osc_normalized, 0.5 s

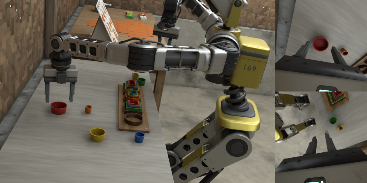R 283 -110 171, 0 0 -100, 100 -1 0, 30. L 582 320 52, 0 0 -100, -87 -50 0, 72. Base. Camera 158 1306 581, 13 -91 -40, -97 -21 14

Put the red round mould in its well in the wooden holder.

[0.000, 0.000, 0.000, 0.000, 0.000, 0.000, 0.46, 0.004, 0.015, -0.115, 0.000, 0.000, 0.000, -0.30, 0.000, 0.000, 0.000]
